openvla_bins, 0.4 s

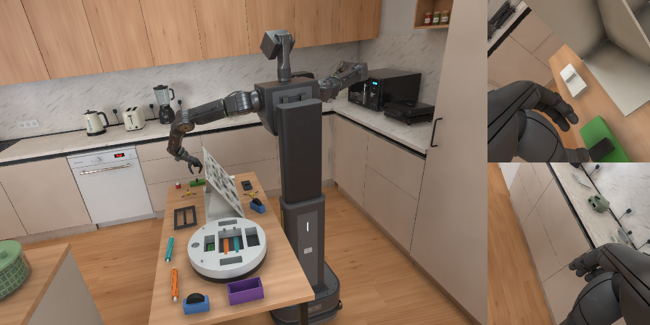R 599 -481 1970, 11 91 41, -71 -22 67, 81, tips 13 -10 103, 18 89 104, 3 90 105, -11 90 102, -24 88 86. L -295 58 1738, 11 90 41, -97 20 -17, 27, tips 13 -19 104, 20 -59 105, 5 -59 105, -8 -34 56, -18 -33 50. Base. Camera 1661, -11 -91 -41

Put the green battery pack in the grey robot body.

128 128 128 128 128 128 255 128 128 128 128 128 128 128 128 128 128 128 128 128 128 128 128 130 128 128 128 128 85 128 128 128 128 128 128 128 128 128 128 128 128 128 128 128 128 128 128
